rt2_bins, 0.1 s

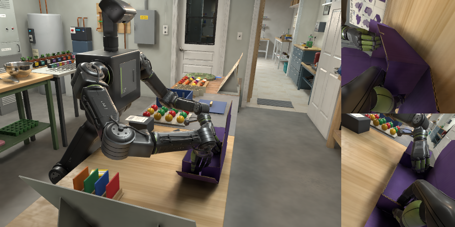R 437 -126 51, -21 1 -98, 4 100 0, 0, tips 15 43 121, 17 55 124, 5 56 124, -12 55 122, -27 55 109. L 491 109 20, 55 -2 -83, 2 100 -1, 0, tips 14 -41 124, 20 -52 126, 3 -53 125, -12 -52 121, -28 -51 109. Base. Camera 594 -1027 617, -26 90 -34, 96 29 3

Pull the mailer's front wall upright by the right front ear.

0 128 128 128 128 128 128 255 128 128 128 128 128 128 128 128 128 128 128 128 128 128 128 128 128 128 127 118 130 255 128 128 128 128 128 128 128 128 128 128 128 128 128 128 128 128 128 128
